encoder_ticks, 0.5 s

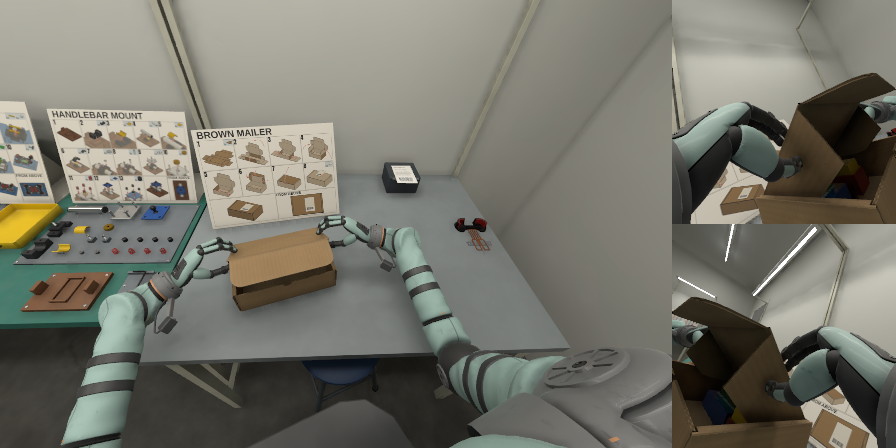R joints 18 14 12 86 127 -78 -38, 507 -173 925, 24 86 -46, 51 29 81, 24, tips 13 23 103, 18 60 105, 4 59 104. L joints 25 12 -5 81 125 -66 -45, 521 52 925, 14 -88 -46, -47 35 -81, 25, tips 13 -24 103, 18 -62 105, 4 -62 105. Torso joints 263. Base. Head -22 40. Camera 126 -32 1392, 64 -29 -71, -37 -93 4
2256,2211,2186,3026,3494,1155,1620,24,13,23,103,18,60,105,4,59,104,2335,2185,1995,2971,3466,1301,1536,25,13,-24,103,18,-62,105,4,-62,105,263,0,0,2048,1797,2502

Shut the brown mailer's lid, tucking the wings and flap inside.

2255,2211,2185,3027,3493,1156,1622,24,13,21,105,18,57,105,4,58,105,2334,2185,1994,2971,3465,1302,1537,50,13,-4,105,18,-68,106,4,-68,105,263,0,0,2048,1797,2502
